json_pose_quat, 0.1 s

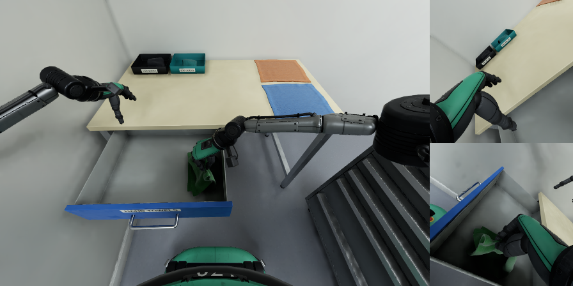R 430 40 788, -1 -1 -100, 0 100 -1, 0, tips 15 37 125, 22 52 126, 3 51 126, -13 47 122, -28 49 109. L 603 333 925, 15 0 -99, -99 9 -15, 96, tips 15 12 123, 21 -104 125, 4 -106 125, -12 -107 121, -28 -104 102. Base. Head 0 44. Camera 132 0 1296, 63 0 -78, 0 -100 0
{"right": {"position": [0.430, 0.040, 0.788], "rotation": [0.003, 0.001, -1.000, 0.005], "gripper": 0.000, "thumb": [0.015, 0.037, 0.125], "index": [0.022, 0.052, 0.126], "middle": [0.003, 0.051, 0.126], "ring": [-0.013, 0.047, 0.122], "little": [-0.028, 0.049, 0.109]}, "left": {"position": [0.603, 0.333, 0.925], "rotation": [0.054, -0.674, 0.735, -0.052], "gripper": 0.096, "thumb": [0.015, 0.012, 0.123], "index": [0.021, -0.104, 0.125], "middle": [0.004, -0.106, 0.125], "ring": [-0.012, -0.107, 0.121], "little": [-0.028, -0.104, 0.102]}, "base": [0.000, 0.000, 0.000], "head": [0.002, 0.768]}

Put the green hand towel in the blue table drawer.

{"right": {"position": [0.431, 0.040, 0.790], "rotation": [0.003, 0.001, -1.000, 0.004], "thumb": [0.021, 0.080, 0.101], "index": [0.018, 0.026, 0.113], "middle": [0.005, 0.040, 0.119], "ring": [-0.012, 0.047, 0.121]}, "left": {"position": [0.603, 0.332, 0.925], "index": [0.021, -0.106, 0.124], "ring": [-0.013, -0.107, 0.121]}, "head": [0.000, 0.768]}
